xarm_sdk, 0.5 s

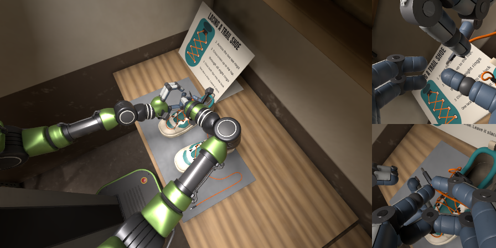R 543 171 237, 23 74 -63, 73 -56 -39, 0, tips 0 -8 145, 12 6 145, -12 -21 97. L 535 218 245, 96 11 25, 27 -39 -88, 14, tips 0 16 129, 12 -16 131, -12 -15 131. Base. Camera 361 -136 800, 19 37 -91, 89 -45 0
right.set_servo_cartesian([543.0, 170.6, 236.5, -148.1, -42.1, 30.1])
right.set_gripper_position(0)
right.move_thumb(0.0, -7.5, 145.5)
right.move_index(11.5, 5.8, 145.0)
right.move_middle(-11.5, -21.5, 97.4)
left.set_servo_cartesian([534.8, 217.9, 245.2, -74.2, -23.8, -90.2])
left.set_gripper_position(97)
left.move_thumb(0.0, 16.3, 129.1)
left.move_index(11.5, -15.7, 131.2)
left.move_middle(-11.5, -14.8, 130.6)
base.move(0.0, 0.0, 0.0)

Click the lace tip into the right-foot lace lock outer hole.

right.set_servo_cartesian([552.2, 136.7, 217.6, -179.7, -52.3, 58.6])
right.move_thumb(0.0, -7.2, 144.8)
right.move_index(11.5, 4.9, 144.6)
right.move_middle(-11.5, -22.0, 97.1)
left.set_servo_cartesian([541.0, 203.4, 247.0, -83.7, -41.3, -85.9])
left.set_gripper_position(98)
left.move_thumb(0.0, 16.3, 129.0)
left.move_index(11.5, -15.8, 131.1)
left.move_middle(-11.5, -14.4, 130.0)
base.move(0.0, -0.1, 0.0)
